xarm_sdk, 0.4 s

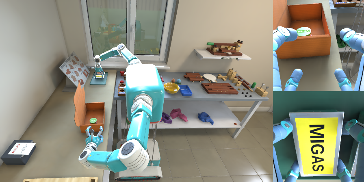R 448 -579 23, 0 0 -100, -71 -71 0, 79, tips 0 -49 123, 42 0 123, 0 43 123, -45 0 123. L 326 292 122, 3 -97 -26, -73 -19 65, 80, tips 0 47 123, 46 0 123, 0 -46 123, -46 0 123. Base. Camera 134 895 877, -7 -81 -58, -100 5 5
right.set_servo_cartesian([447.9, -579.3, 23.4, -180.0, 0.0, -45.1])
right.set_gripper_position(530)
right.move_thumb(0.0, -48.8, 123.5)
right.move_index(42.0, 0.0, 122.9)
right.move_middle(0.0, 43.3, 122.9)
right.move_ring(-44.8, 0.0, 122.9)
left.set_servo_cartesian([325.6, 292.3, 122.5, 111.4, -45.6, -14.0])
left.set_gripper_position(537)
left.move_thumb(0.0, 46.8, 123.4)
left.move_index(46.3, 0.0, 123.1)
left.move_middle(0.0, -46.2, 123.0)
left.move_ring(-46.1, 0.0, 123.3)
base.move(0.0, 0.0, 0.0)

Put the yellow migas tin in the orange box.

right.set_servo_cartesian([445.4, -557.2, 73.4, -180.0, 0.1, -41.7])
right.set_gripper_position(429)
right.move_thumb(0.0, -42.4, 123.3)
right.move_index(27.9, 0.0, 120.5)
right.move_middle(0.0, 28.7, 120.3)
right.move_ring(-27.7, 0.0, 120.3)
left.set_servo_cartesian([325.5, 292.4, 122.5, 111.4, -45.6, -14.0])
left.set_gripper_position(539)
left.move_thumb(0.0, 46.3, 122.6)
left.move_index(46.2, 0.0, 122.8)
left.move_middle(0.0, -46.5, 123.0)
left.move_ring(-45.5, 0.0, 123.1)
